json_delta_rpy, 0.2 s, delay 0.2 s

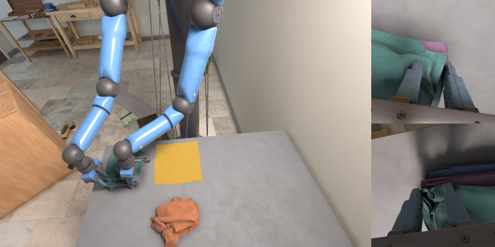R 598 -78 863, -4 14 -99, -85 -53 -5, 34. L 525 39 866, 11 -9 -99, 84 54 5, 34. Base. Camera 703 490 1643, -57 -36 -73, -48 88 -6

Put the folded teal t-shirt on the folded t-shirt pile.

{}
